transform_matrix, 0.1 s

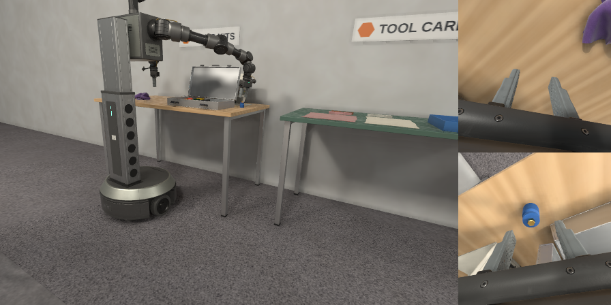R 571 -571 893, 2 20 -98, -99 11 0, 60. L 365 199 936, 0 0 -100, 75 66 0, 45. Base. Camera -1123 -1553 1007, 81 52 -28, 55 -83 4
right matrix: -0.105 -0.994 0.021 0.571 -0.973 0.107 0.204 -0.571 -0.205 0.001 -0.979 0.893; gripper: 0.060
left matrix: -0.658 0.753 -0.003 0.365 0.753 0.658 -0.003 0.199 0.000 -0.004 -1.000 0.936; gripper: 0.045
base: 0.000 0.000 0.000

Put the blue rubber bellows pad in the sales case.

right matrix: -0.105 -0.994 0.021 0.574 -0.973 0.107 0.204 -0.569 -0.205 0.001 -0.979 0.878
left matrix: -0.658 0.753 -0.003 0.365 0.753 0.658 -0.003 0.198 0.000 -0.004 -1.000 0.936
